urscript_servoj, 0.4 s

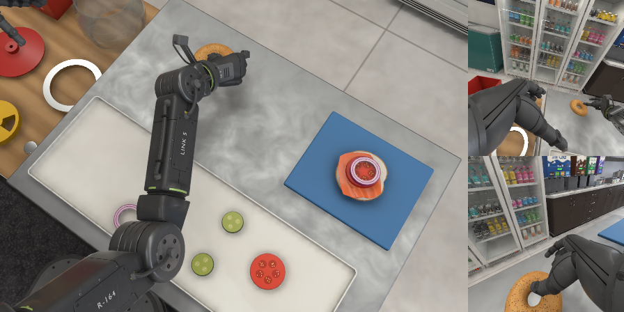R joints 41 14 -30 65 -8 -53 107, 735 -201 937, 62 36 -69, 50 -87 0, 34, tips 13 7 104, 13 71 105, 6 37 62, -8 34 55, -18 33 50. L joints 55 50 -51 117 52 -57 95, 553 92 1118, 13 -77 -63, -96 -24 10, 81, tips 13 10 103, 18 -89 104, 3 -89 105, -11 -90 102, -24 -88 86. Torso joints 786. Base. Camera 254 -452 1765, 31 16 -94, 42 -91 -1
servoj([0.7236, 0.2438, -0.5263, 1.1258, -0.1443, -0.9274, 1.8664]) # right
rq_move(147) # right
set_thumb([0.013, 0.007, 0.104]) # right
set_index([0.013, 0.071, 0.105]) # right
set_middle([0.006, 0.037, 0.062]) # right
set_ring([-0.008, 0.034, 0.055]) # right
set_little([-0.018, 0.033, 0.050]) # right
servoj([0.9616, 0.8648, -0.8916, 2.0400, 0.9109, -1.0017, 1.6530]) # left
rq_move(0) # left
set_thumb([0.013, 0.010, 0.103]) # left
set_index([0.018, -0.089, 0.104]) # left
set_middle([0.003, -0.089, 0.105]) # left
set_ring([-0.011, -0.090, 0.102]) # left
set_little([-0.024, -0.088, 0.086]) # left
set_torso([0.786])
set_base([0.000, 0.000, 0.0000])

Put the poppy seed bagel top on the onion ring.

servoj([0.7315, 0.2174, -0.5312, 1.0439, -0.1763, -0.8681, 1.8936]) # right
rq_move(146) # right
set_index([0.013, 0.072, 0.105]) # right
servoj([0.9616, 0.8646, -0.8916, 2.0390, 0.9116, -1.0012, 1.6523]) # left
